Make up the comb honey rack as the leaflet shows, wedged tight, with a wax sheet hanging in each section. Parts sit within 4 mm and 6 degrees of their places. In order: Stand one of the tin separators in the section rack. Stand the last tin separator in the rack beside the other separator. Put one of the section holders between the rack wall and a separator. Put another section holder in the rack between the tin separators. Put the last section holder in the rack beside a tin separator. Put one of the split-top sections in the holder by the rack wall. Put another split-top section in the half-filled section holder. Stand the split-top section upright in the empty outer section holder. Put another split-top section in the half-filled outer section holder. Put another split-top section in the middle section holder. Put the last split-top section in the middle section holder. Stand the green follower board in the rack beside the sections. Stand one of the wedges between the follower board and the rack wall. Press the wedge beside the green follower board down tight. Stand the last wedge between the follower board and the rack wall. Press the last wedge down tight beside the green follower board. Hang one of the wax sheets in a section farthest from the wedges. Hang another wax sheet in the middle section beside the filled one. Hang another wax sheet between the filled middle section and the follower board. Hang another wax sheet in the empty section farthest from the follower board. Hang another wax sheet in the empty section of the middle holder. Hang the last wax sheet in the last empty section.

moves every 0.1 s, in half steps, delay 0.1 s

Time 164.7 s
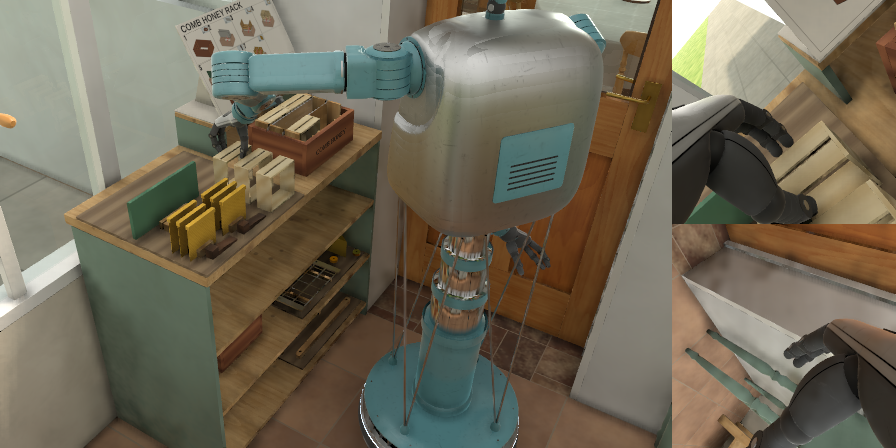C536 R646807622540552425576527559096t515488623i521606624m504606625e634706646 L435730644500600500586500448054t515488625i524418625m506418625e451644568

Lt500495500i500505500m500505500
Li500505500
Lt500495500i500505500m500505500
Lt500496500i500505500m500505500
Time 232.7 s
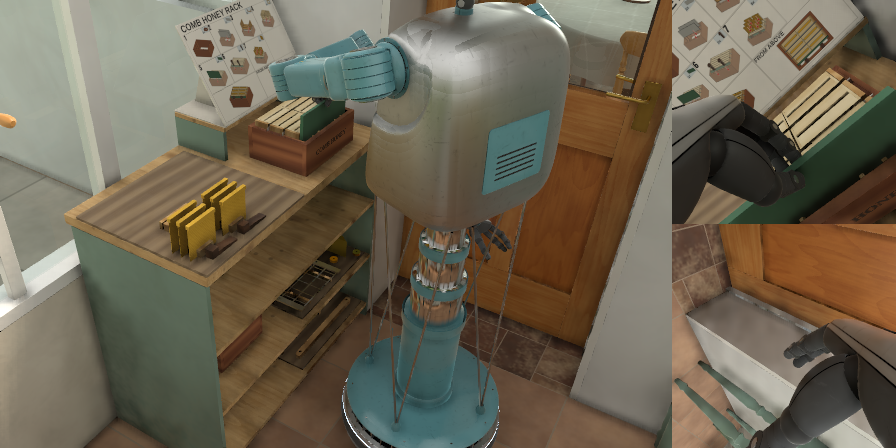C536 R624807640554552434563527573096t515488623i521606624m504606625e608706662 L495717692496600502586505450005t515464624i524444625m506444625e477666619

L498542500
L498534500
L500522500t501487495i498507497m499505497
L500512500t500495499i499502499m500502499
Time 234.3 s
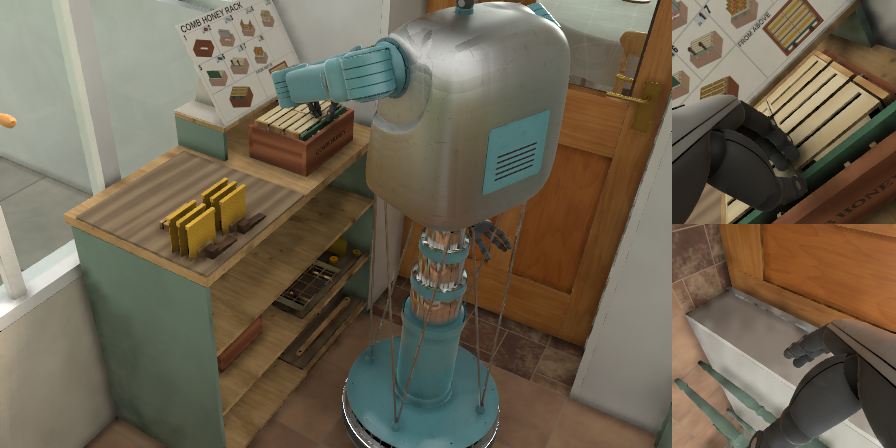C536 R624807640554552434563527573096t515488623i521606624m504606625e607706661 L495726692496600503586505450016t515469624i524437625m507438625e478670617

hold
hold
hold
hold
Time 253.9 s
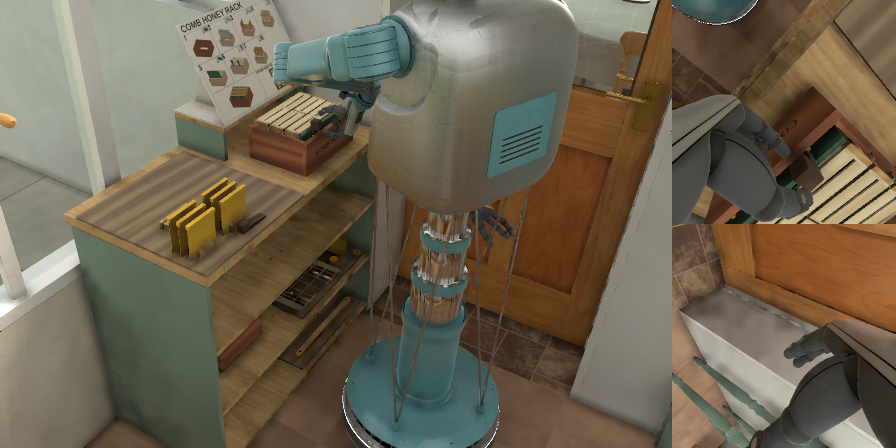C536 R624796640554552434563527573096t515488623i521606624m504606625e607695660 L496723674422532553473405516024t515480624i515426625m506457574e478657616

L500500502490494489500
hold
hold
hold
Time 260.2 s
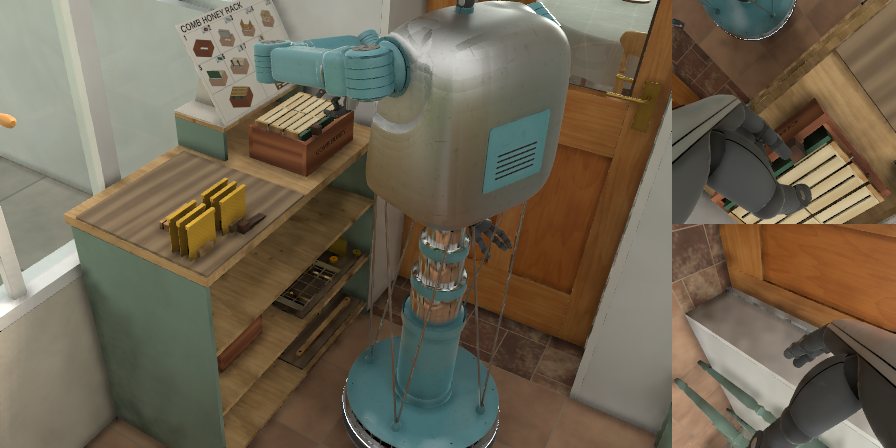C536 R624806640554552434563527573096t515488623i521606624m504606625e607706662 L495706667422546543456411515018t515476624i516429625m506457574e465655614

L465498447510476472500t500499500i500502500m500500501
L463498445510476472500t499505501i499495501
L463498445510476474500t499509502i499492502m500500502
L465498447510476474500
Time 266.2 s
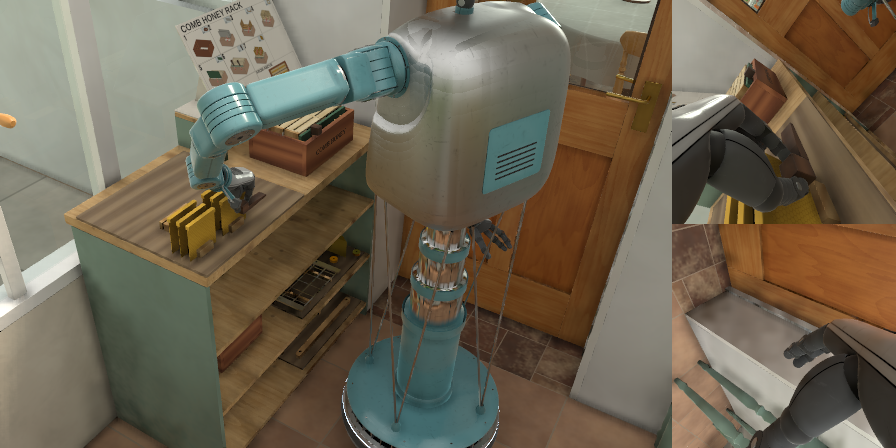C536 R624806640554552434563527573096t515488623i521606624m504606625e607706662 L447734591496597525449520416009t515470624i516436625m506456564e455641518

L528422544497514519500m500499499
L538448561494518525500
L544468572495520529500
L547478573497520531500
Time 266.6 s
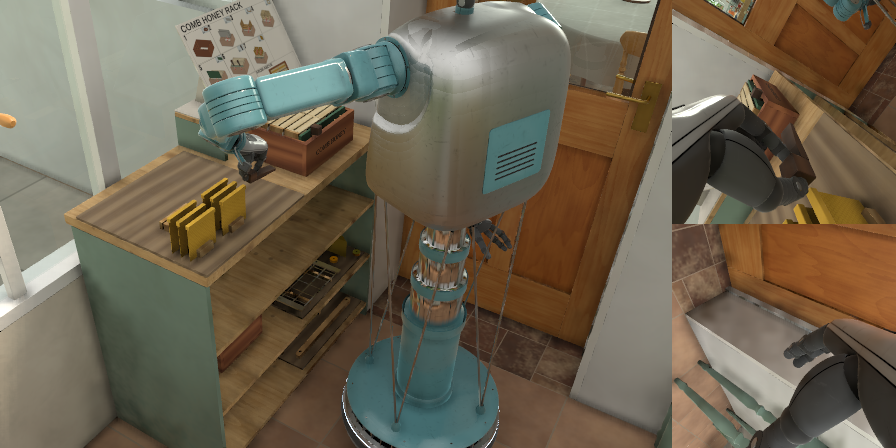C536 R624806640554552434563527573096t515488623i521606624m504606625e607706662 L453718601484596524438509422009t515470624i516436625m506456563e458635514

L546482571497520531500
L546484571497520533500
L544486572497520533500
L542484572497520533500e468546574
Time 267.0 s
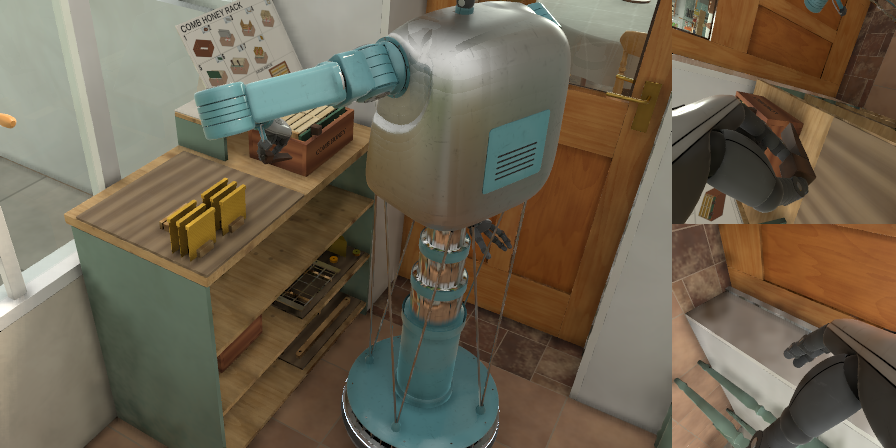C536 R624806640554552434563527573096t515488623i521606624m504606625e607706662 L463715617465590525426491433009t515470624i516436625m506455563e452641523

L542484572495520533500e468544590
L542484572495520533500e472544602
L544486572497520531500
L544486570497520533500
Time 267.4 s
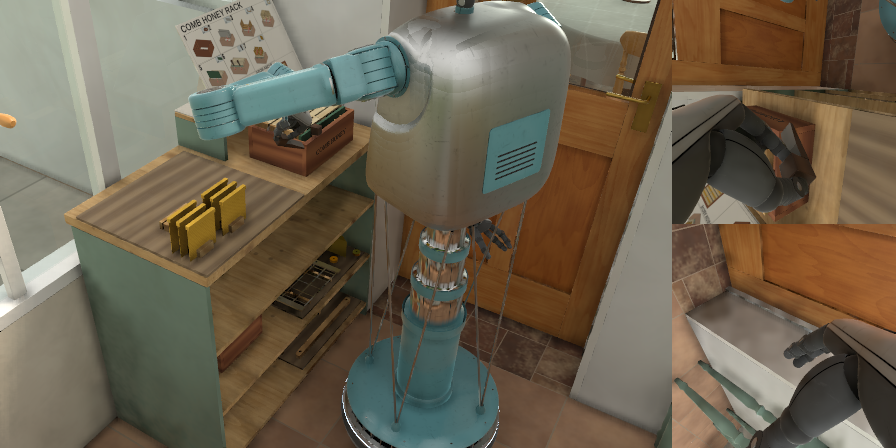C536 R624806640554552434563527573096t515488623i521606624m504606625e607706661 L471711633449581529422470445009t515470624i516436625m506455563e445651541

L544484570497520533500
L544484570495520533500
L544486570495520531500e519514625
L544486570495520531500e526504621
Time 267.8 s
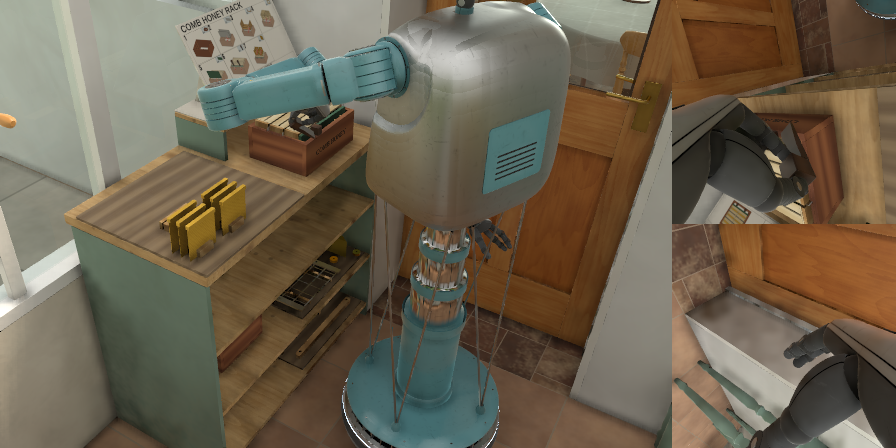C536 R624806640554552434563527573096t515488623i521606624m504606625e607706662 L480707648435567536424450458009t515470624i516436625m506455563e445659567

L544486570495520533500e533500614
L544486570497520533500e540498607
L544486570497520531500e545492600
L544486568495522531500
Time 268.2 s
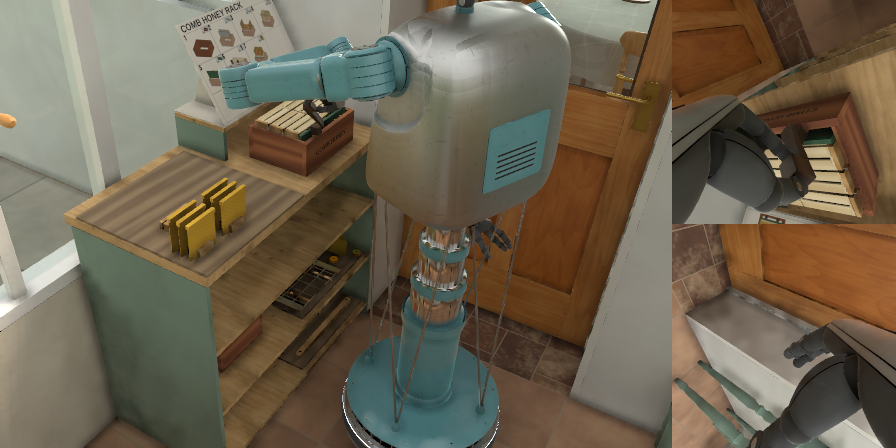C536 R624806640554552434563527573096t515488623i521606624m504606625e607706661 L489704664427552544433432470009t515470624i516436625m506455563e451659592

L542486568495522531500
L542486568497520531500
L542488570497520531500
L542492570495522533500
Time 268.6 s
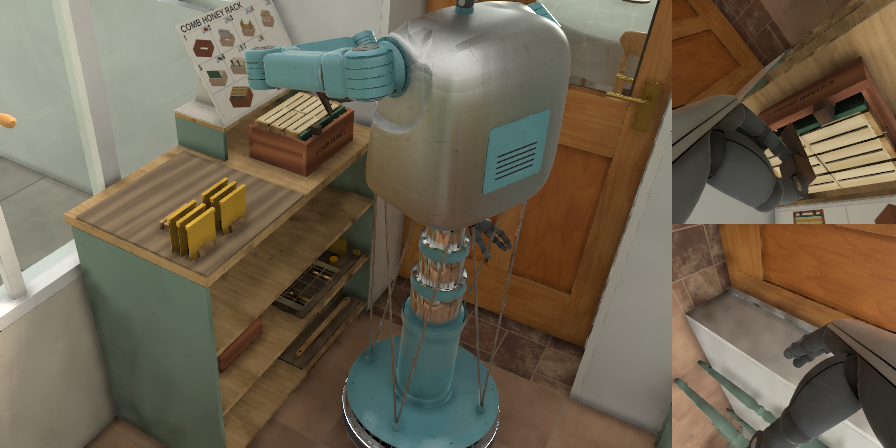C536 R624806640554552434563527573096t515488623i521606624m504606625e607706662 L498700679424536554448417482009t515470624i516436625m506455563e463656610

L542506568495522533500e567484560
L539522564497520531500e567494550
L531536552498516523500e558508535
L522540535498512514500
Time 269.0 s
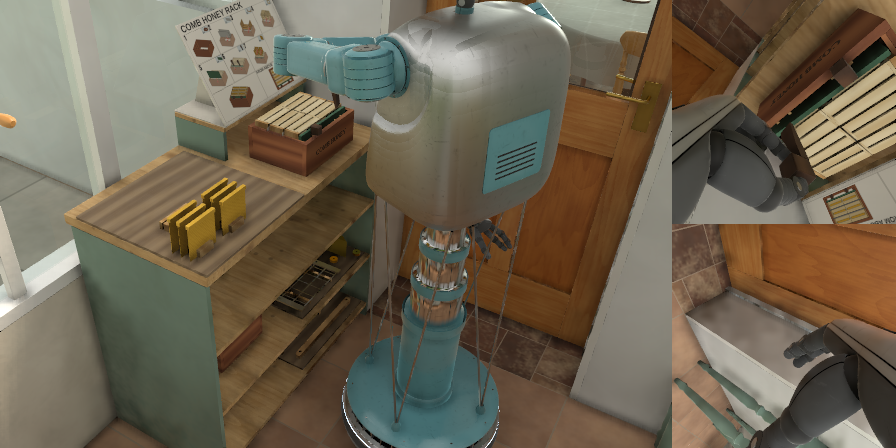C536 R624806640554552434563527573096t515488623i521606624m504606625e607706662 L506702694426520564467406491009t515470624i516436625m506455563e477654623

L511528518499506508500
hold
hold
hold
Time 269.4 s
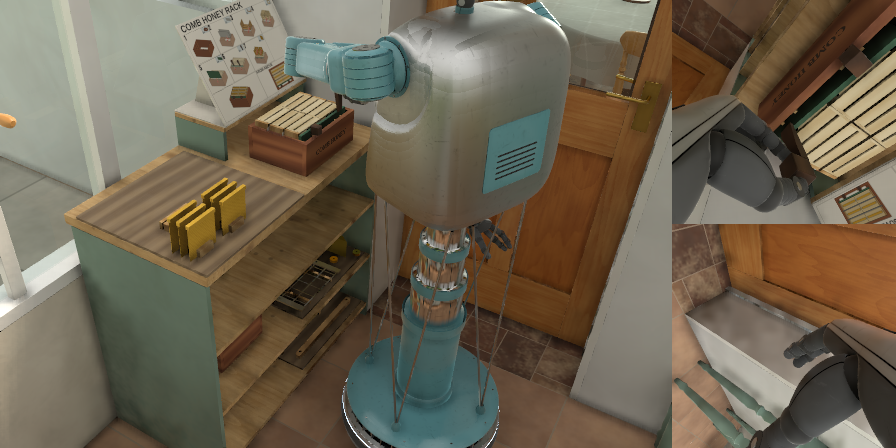C536 R624806640554552434563527573096t515488623i521606624m504606625e607706662 L508706697427516567472404493009t515470624i516436625m506455563e483656626

L500504500502500502500
L498510500505500503500e503518495
L498514498507500505500e505528493
L498512498507498505500e505526493
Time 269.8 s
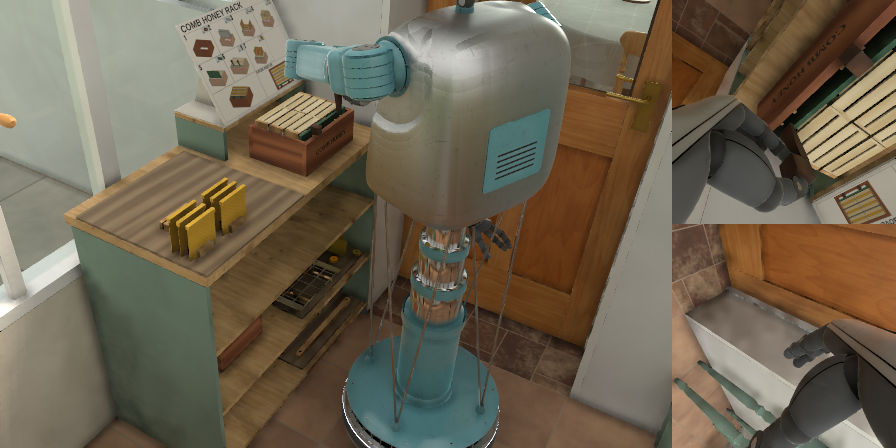C536 R624806640554552434563527573096t515488623i521606624m504606625e607706661 L508708697427514567474404491009t515470624i516436625m506455563e484658626

L500514498e505524495
L500516500500500502500e505522495
L498514500e503522493
L496512503e503518493
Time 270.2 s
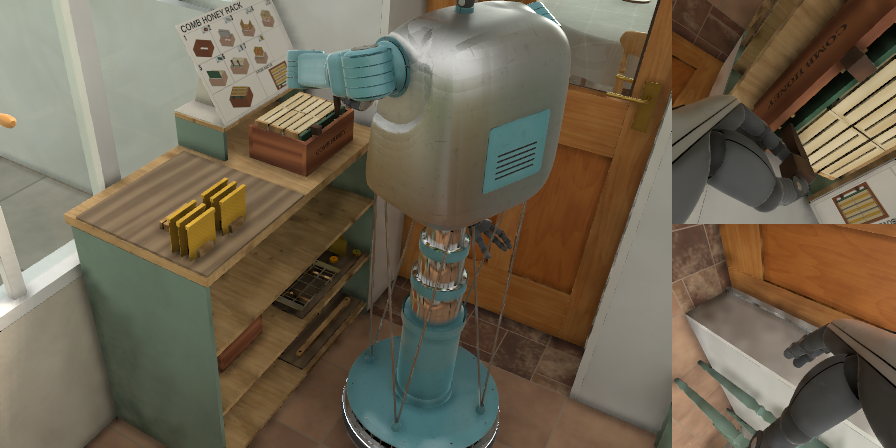C536 R624806640554552434563527573096t515488623i521606624m504606625e607706661 L508711697426511567476404489009t515470624i516436625m506455563e485663624

L496512501e501514496
L498510500
L499508496
L501506494
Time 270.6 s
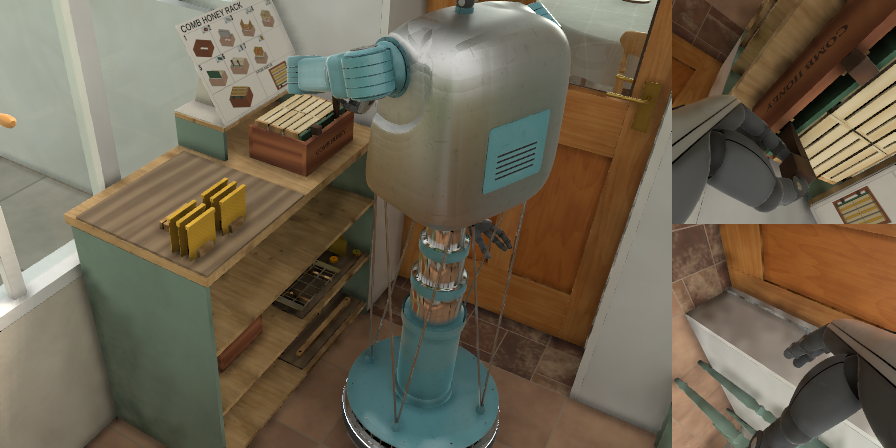C536 R624806640554552434563527573096t515488623i521606624m504606625e607706662 L507713697427511567476404489009t515470624i516436625m506455563e485666623

L502504498496500503500
L503504504493500505500e512510502
L505506505493500505500
L505506505492500503500e516514501
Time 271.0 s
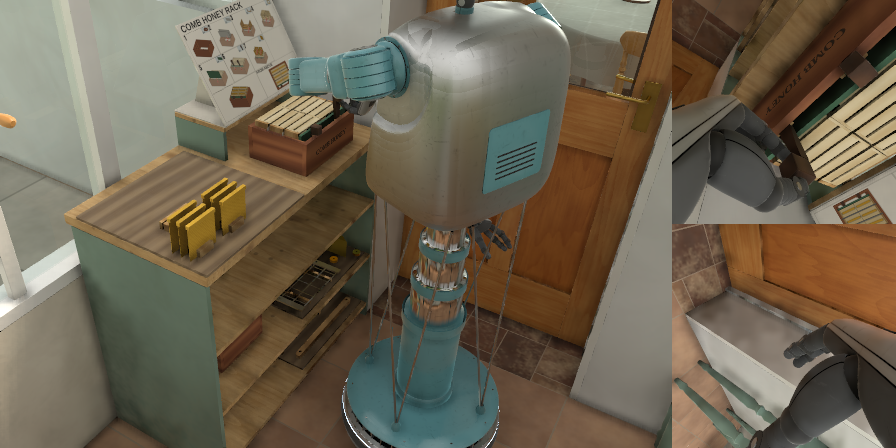C536 R624806640554552434563527573096t515488623i521606624m504606625e607706662 L508714697426511567478403492009t515470624i516436625m506455563e486667623

L503504508493500505500
L503506506493500505500
L503504504
L500502502498500500500
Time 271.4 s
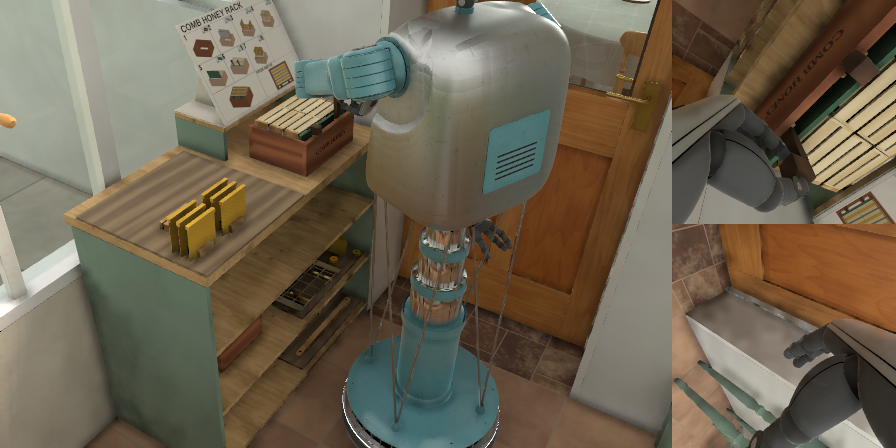C536 R624806640554552434563527573096t515488623i521606624m504606625e607706662 L509715699426512566481402497009t515470624i516436625m506455563e489669624

L500500500
hold
L500500500
L501504504497498505500
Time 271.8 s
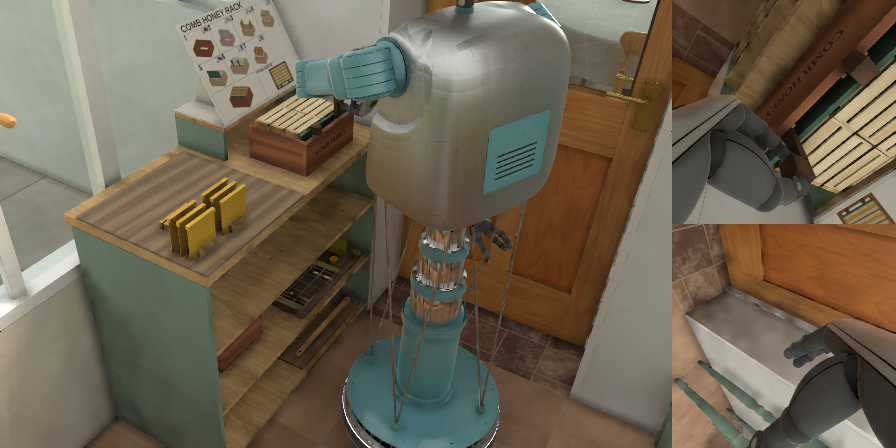C536 R624806640554552434563527573096t515488623i521606624m504606625e607706662 L509715699426512566481402497009t515470624i516436625m506455563e490669624

L503510506495498507500
L503518508493498509500
L504522510493498509500
L501524508493498505500
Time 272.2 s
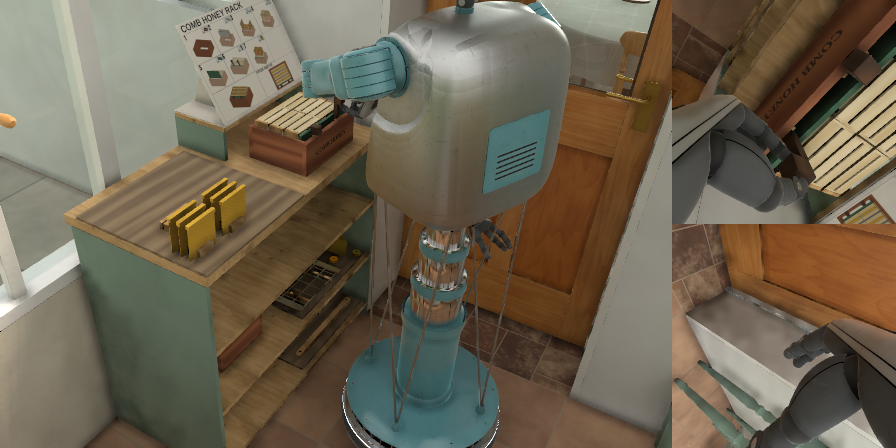C536 R624806640554552434563527573096t515488623i521606624m504606625e607706662 L509718700424511564487401501009t515470624i516436625m506455563e494669626

L501524506494500503500t500491497i501509498
L500516502t500497499i500503499
L500506500t500501500i500499500
Lt500501500i500499500
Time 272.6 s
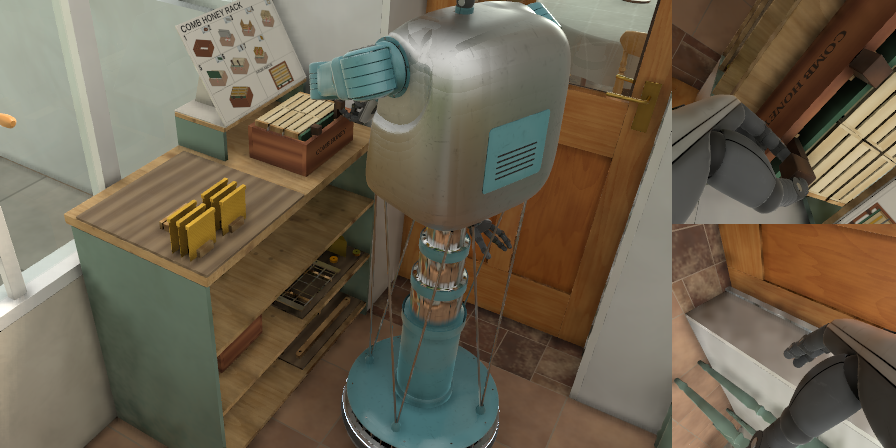C536 R624806640554552434563527573096t515488623i521606624m504606625e607706662 L509722701424511564489401504010t515471624i515435625m506455563e498671626

Lt500502500i500498500
Lt500502500i500498500
Lt500506500i500494500m500500502
Lt500508500i500492500m500501506
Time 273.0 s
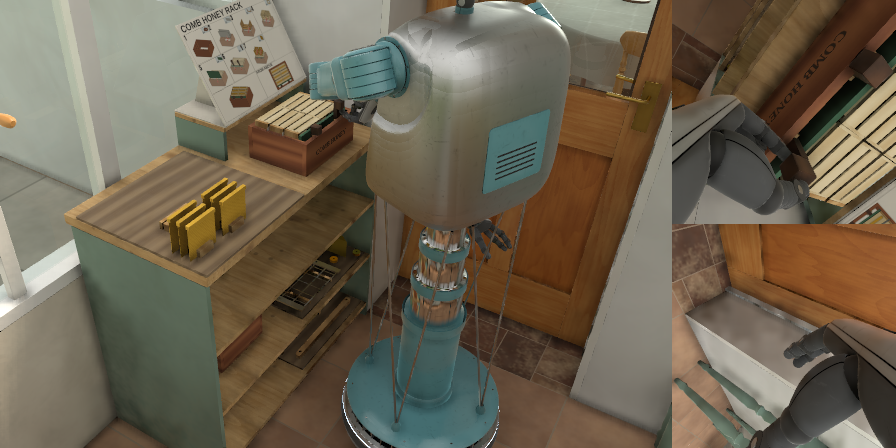C536 R624806640554552434563527573096t515488623i521606624m504606625e607706662 L509722701424511564489401504014t515473624i515432625m506455563e498671626

Lm500502507
Li500498500m500501507
L502500500m500500505
L509498494
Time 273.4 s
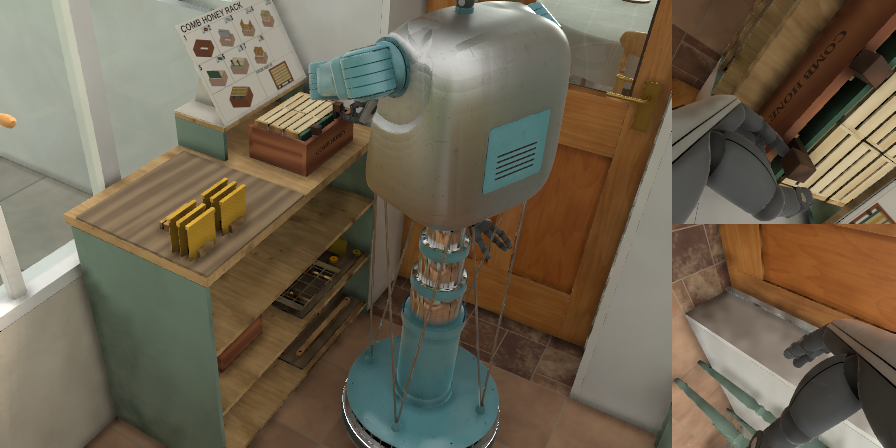C536 R624806640554552434563527573096t515488623i521606624m504606625e607706662 L509722701424511564489401504024t515480624i515426625m506457571e498671626

L518498489498498498500m500499502
L517498491495496495500
L510500496492496491500
L504502499490494489500
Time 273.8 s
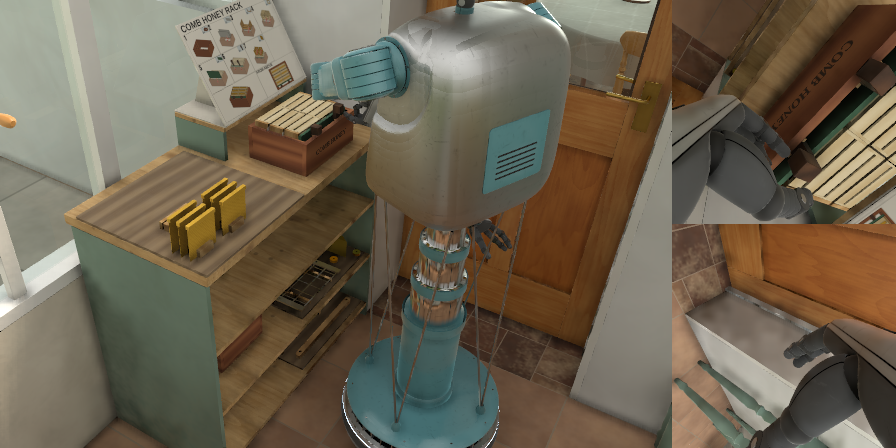C536 R624806640554552434563527573096t515488623i521606624m504606625e607706662 L512722699423515562486401506024t515480624i515426625m506456574e499671627

L500502502488492488500
L500500502488492488500
L499500504488492488500
L497500505488492488500
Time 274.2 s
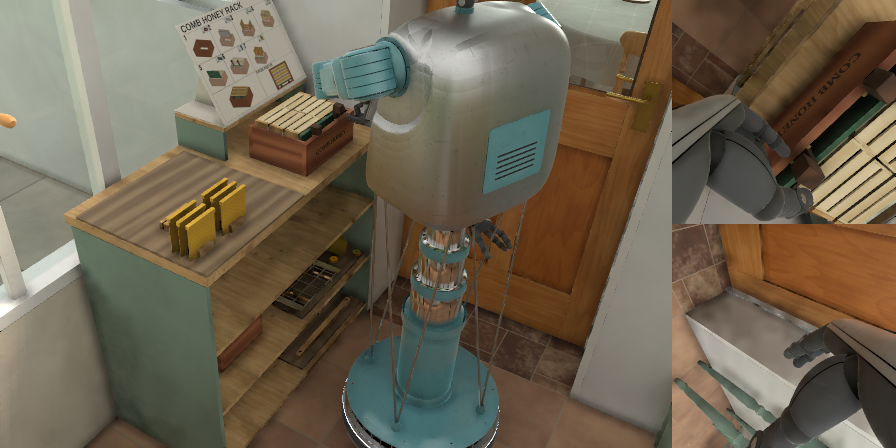C536 R624806640554552434563527573096t515488623i521606624m504606625e607706662 L512722699422527556477404513024t515480624i515426625m506456574e500670627

L496502503490492487500
L498502502490494487500
L498500502490494489500
hold
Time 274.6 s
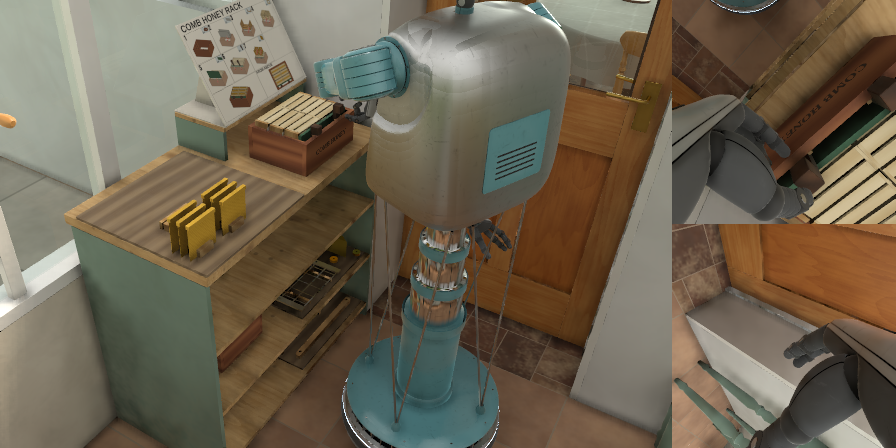C536 R624806640554552434563527573096t515488623i521606624m504606625e607706662 L512723700422538549467408520024t515480624i515426625m506456574e502669628

L500500500498498498500
hold
hold
L498512500
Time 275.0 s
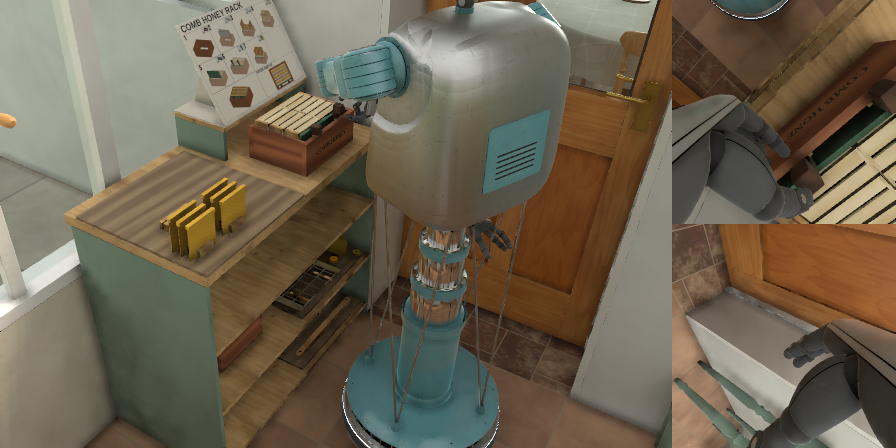C536 R624806640554552434563527573096t515488623i521606624m504606625e607706662 L512723700422540547466409521024t515480624i515426625m506456574e503668629

L498526502
L498532502
L500532500
L500530500
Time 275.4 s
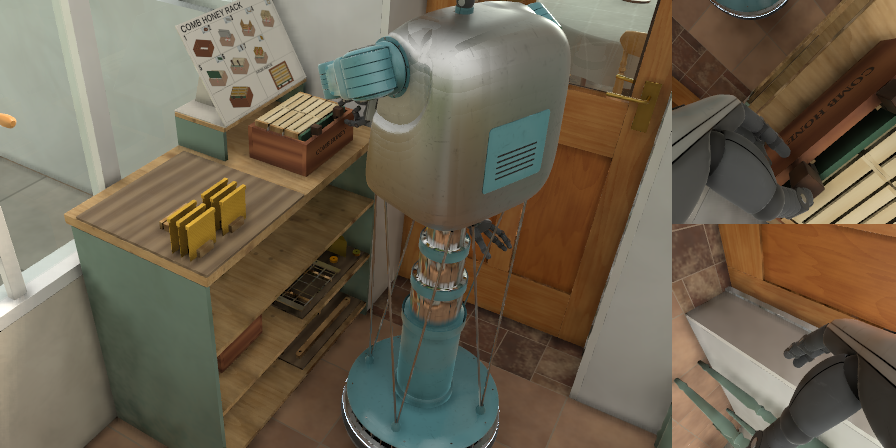C536 R624806640554552434563527573096t515488623i521606624m504606625e607706662 L511728700422540547466408521024t515481624i515426625m506456574e505670628

L498526500
L500522500
L500518500
L498514500
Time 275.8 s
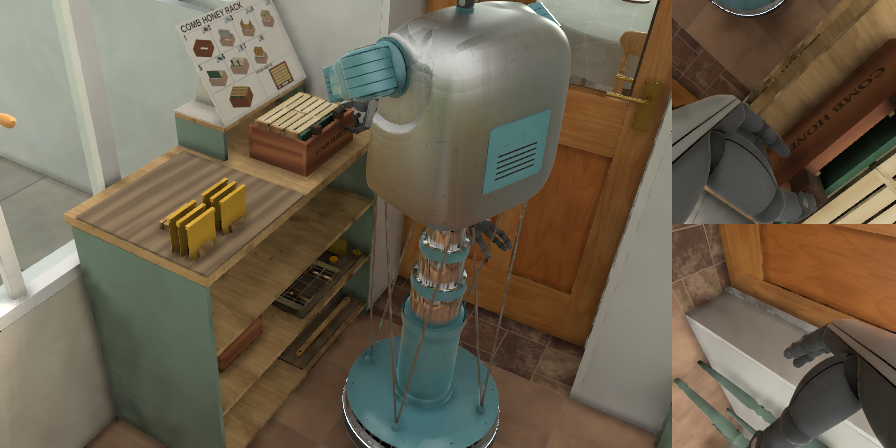C536 R624806640554552434563527573096t515488623i521606624m504606625e607706662 L511733700422540548466408521030t515487624i515426625m506456574e507672628

Lt500491500
Lt500488500
Lt500486499
Lt501484499
Lt501483499
Lt501482498
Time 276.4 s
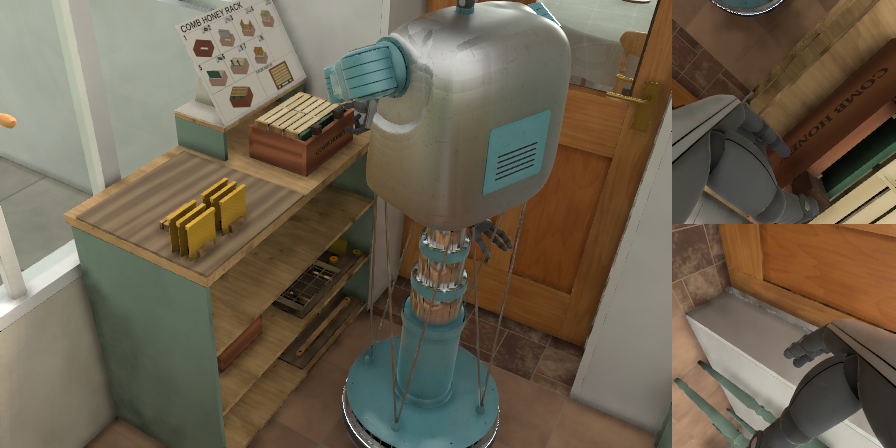C536 R624806640554552434563527573096t515488623i521606624m504606625e607706662 L512734700421539548466408520032t515489625i515426625m506456574e508672628

Lt500481498
Lt500480498
Lt500479497
L498500498t501478497
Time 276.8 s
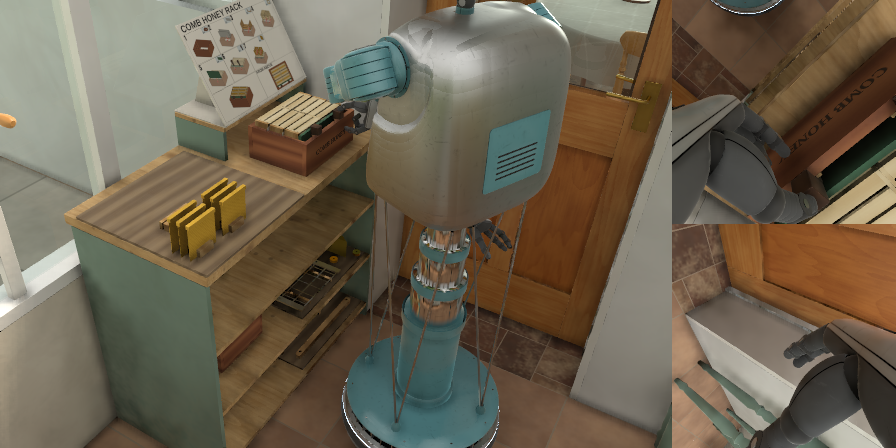C536 R624806640554552434563527573096t515488623i521606624m504606625e607706662 L512733700421539548467408520031t515487625i515426625m506456574e508672628

L503484495t501477497
L509466494
L513452492t501483496
L509446492t500492498
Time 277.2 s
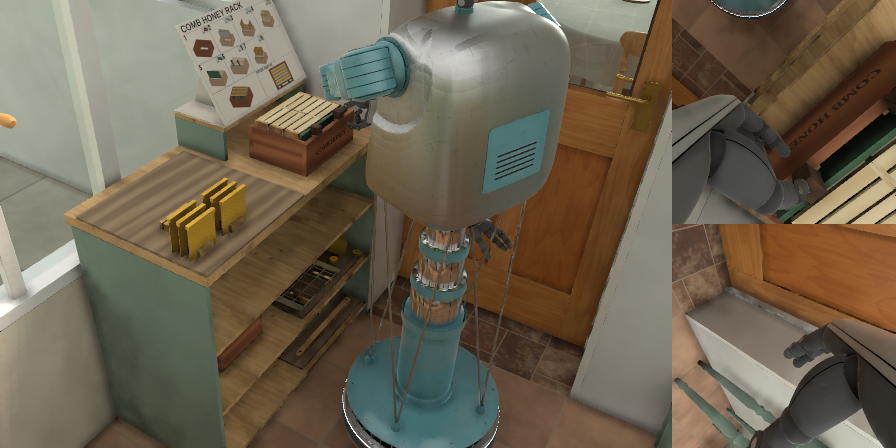C536 R624806640554552434563527573096t515488623i521606624m504606625e607706662 L513728699422540548466408521012t516468623i515426625m506456574e505671628

L504450497t499510502
L500466500t499515503
Lt500514502
L500496500
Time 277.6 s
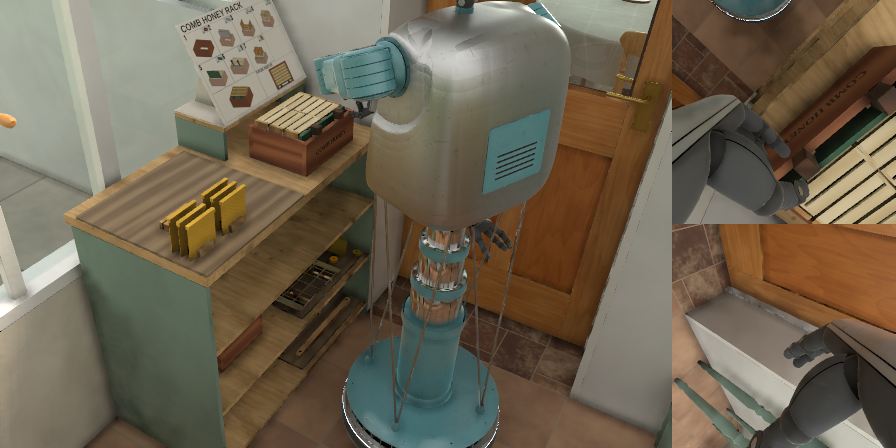C536 R624806640554552434563527573096t515488623i521606624m504606625e607706662 L513719699422540548466409521019t515475624i515426625m506456574e502667629

hold
Lt500502500
Lt500502500i500498500m500500501
Lt500508502i501490502m499499512
Lt500519502i504479502m498490532
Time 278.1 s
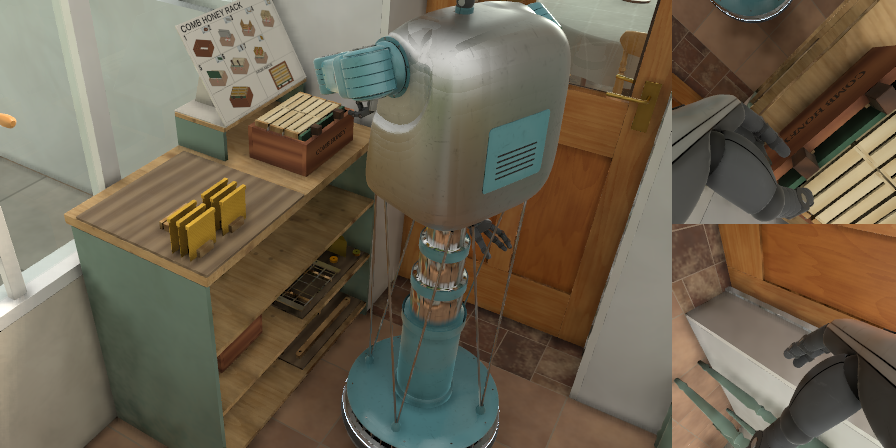C536 R624806640554552434563527573096t515488623i521606624m504606625e607706662 L513719698422540548466408521025t515481624i515425625m506456575e502667629

Lt500525500i505477500m499462546
Lt500523497i506481497m501441536
Li505489497m502456517
Lm502476501
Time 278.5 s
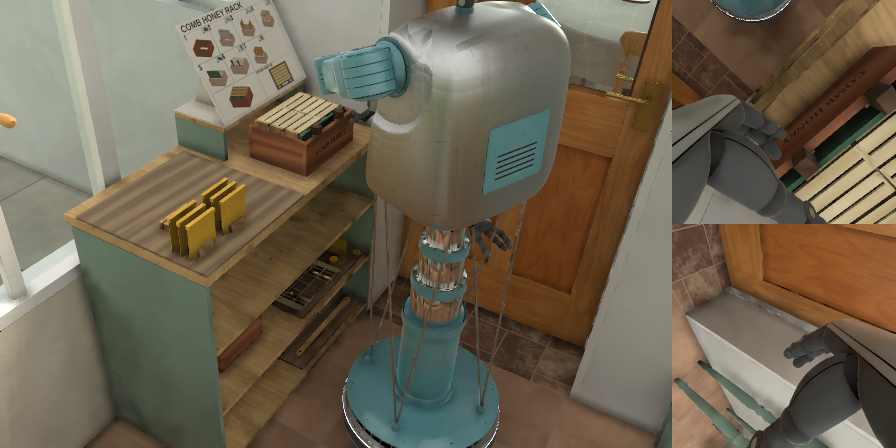C536 R624806640554552434563527573096t515488623i521606624m504606625e607706662 L513719699422540548466408521089t515508624i521398625m505411625e502667629

Lm500489499
Lm500493500
hold
L495488495498502500500t500495501i500509501m500510500
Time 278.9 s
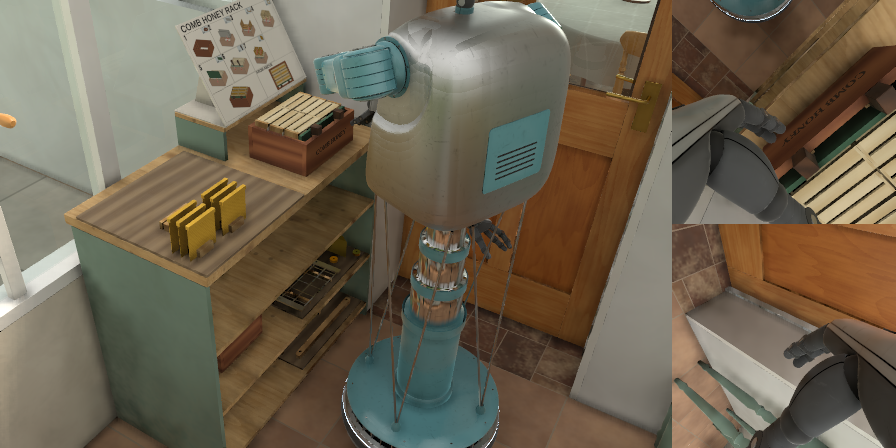C536 R624806640554552434563527573096t515488623i521606624m504606625e607706662 L513719698422540548466408521096t515512623i524394624m506394625e502667629

L485468482496508503500t500489501i500515501m500513500e460474501
L475458472493516505500t500486501i500514501m500512500e440466496
L468466465485524509500t500487500i500512500m500512500
L468478465481528509500t500488500i500512500m500512500
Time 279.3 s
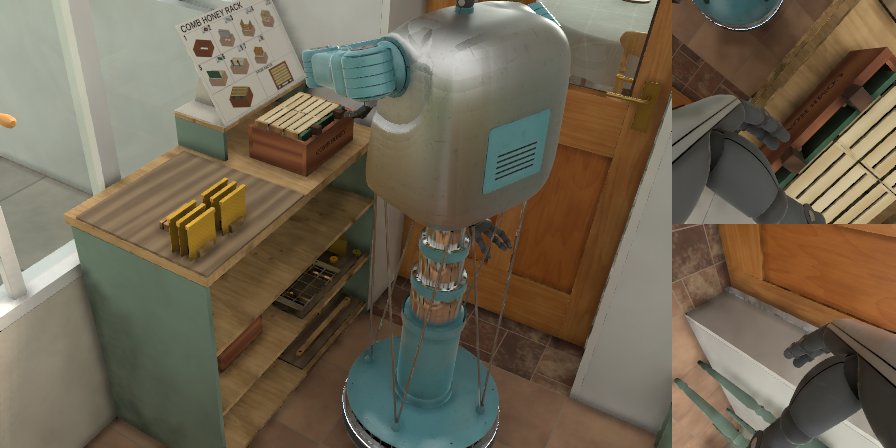C536 R624806640554552434563527573096t515488623i521606624m504606625e607706662 L510713694425540553470409527076t515500624i523410626m506407625e495663629

L468488467482530511500t500488500i500511500m500512500
L468494469482532511500t500488500i500512500m500512500
L469498471482532511500t500489500i500512500m500512500
L469498473482530511500t500490500i500512500m500512500
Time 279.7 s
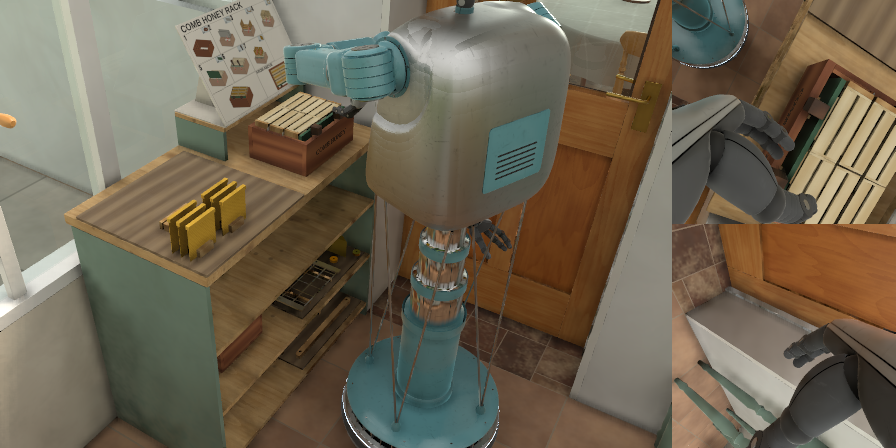C536 R624806640554552434563527573096t515488623i521606624m504606625e607706662 L504710688435543563486412545046t515485624i523425626m506423625e483660625

L469498473482530511500t500490500m500512500
L469498473482532511500t500490500i500506500m500505500
L469498473482532511500t500494500i500502500
L469500473482530511500t501494499i500506499m500504499
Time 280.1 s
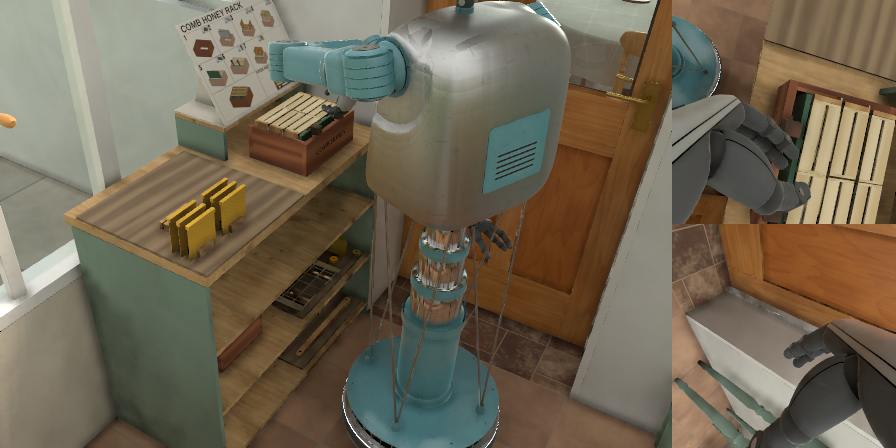C536 R624806640554552434563527573096t515488623i521606624m504606625e607706662 L498710682448547571505418557023t515473625i523435626m506435625e475657621

L469498475482530513500t500499500i500502500m500502500
L469498475482532513500t500496499i500503499m500502499
L469496475482532511500t501487496i499506498m500505498
L469498473480530511500t500499500i500499500m500501500
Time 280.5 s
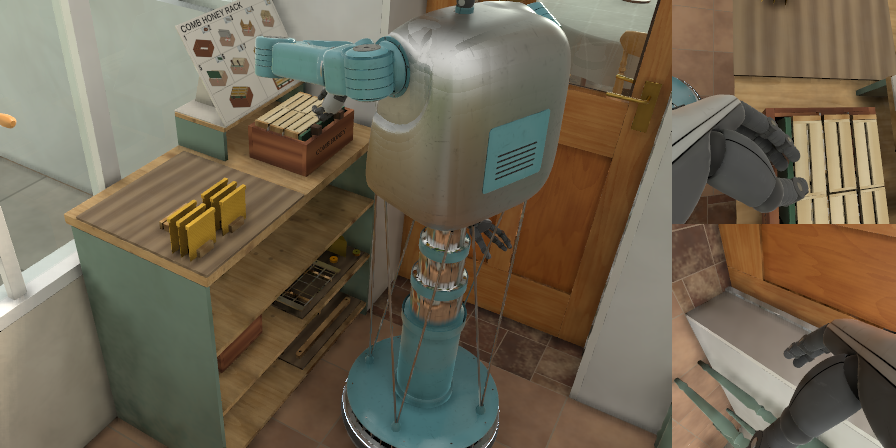C536 R624806640554552434563527573096t515488623i521606624m504606625e607706662 L492710676461553576527428564015t515469624i523439625m506437624e467653616

L469498473482530511500t500495499i500501500m500502500
L469498475482532511500t499506502i501496501m500497501
L469498475482532511500m500498501
L469498475482532511500
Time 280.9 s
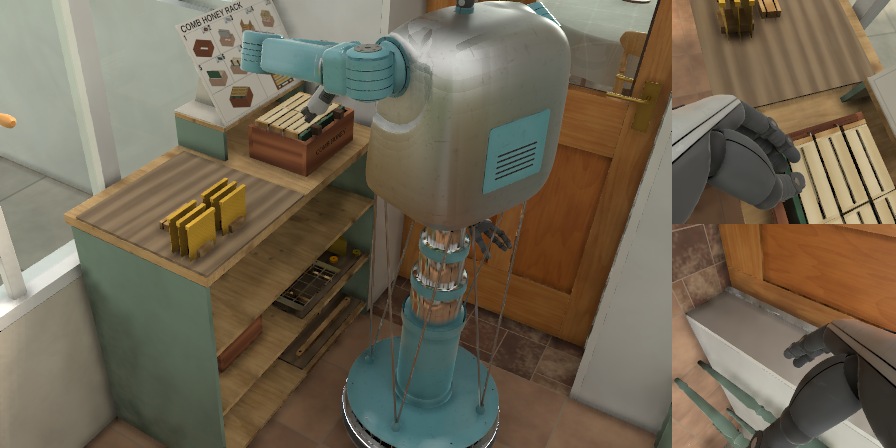C536 R624806640554552434563527573096t515488623i521606624m504606625e607706662 L486710671474561575548440564012t515466623i524439625m506438624e461648610

L470496477482532511500
L470496477482530511500
L469498475482530511500
L469498475482532511500
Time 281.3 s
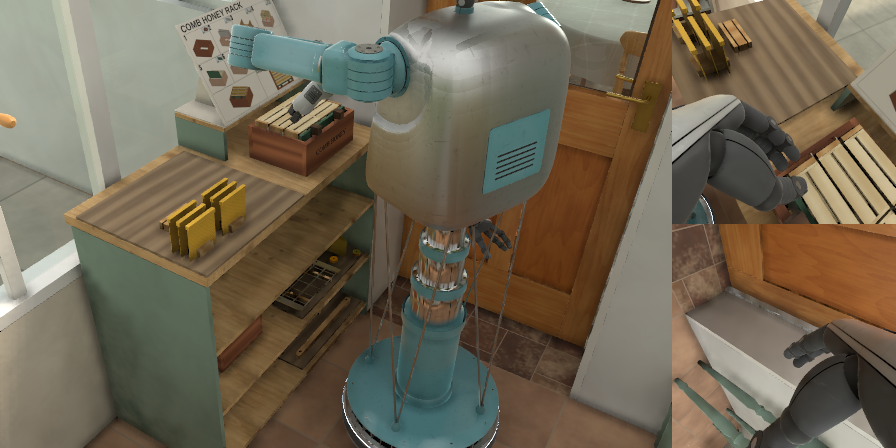C536 R624806640554552434563527573096t515488623i521606624m504606625e607706662 L479710665486569571567453558016t515469624i524438625m506437625e455643604

L469498475482532511500
L470496477482532511500
L470496477482532511500
L472498476482530511500
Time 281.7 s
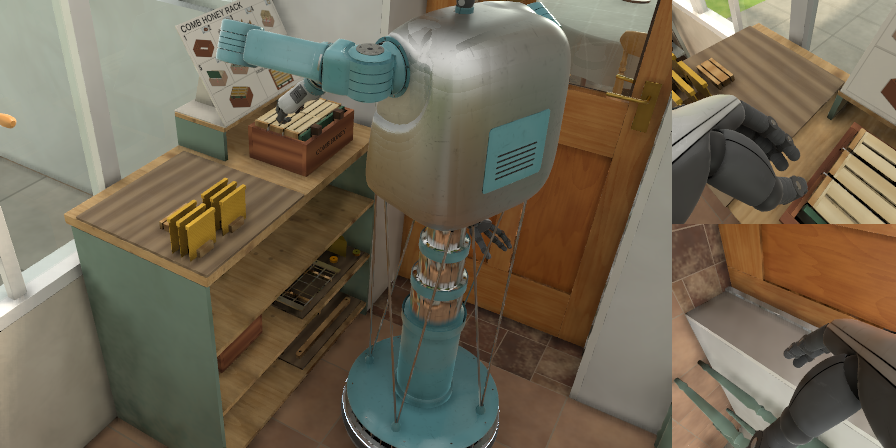C536 R624806640554552434563527573096t515488623i521606624m504606625e607706662 L473709659497578563583467545016t515469624i524438625m506437625e450638597

L472498476482530511500
L472498476482532511500
L470496477482532511500
L470496477482532511500
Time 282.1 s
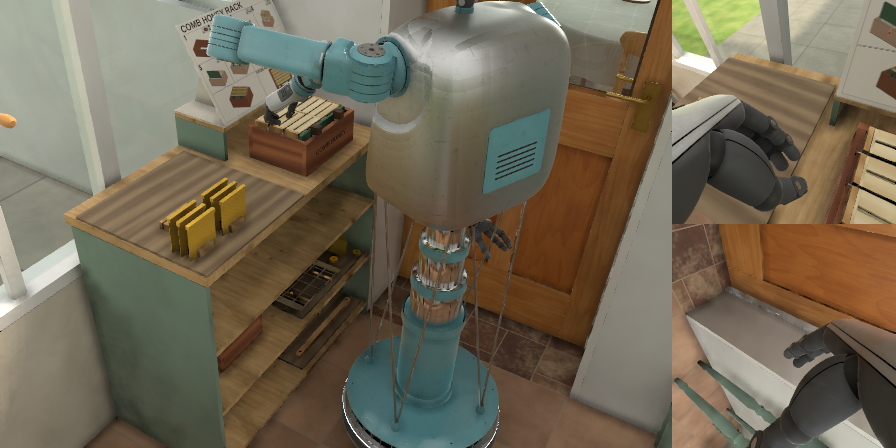C536 R624806640554552434563527573096t515488623i521606624m504606625e607706662 L468709654503585552594479528016t515469624i524438625m506437625e447633590

L472498476482532511500
L472498476482532511500
L472498476482532511500
L472498476482530511500e489496459
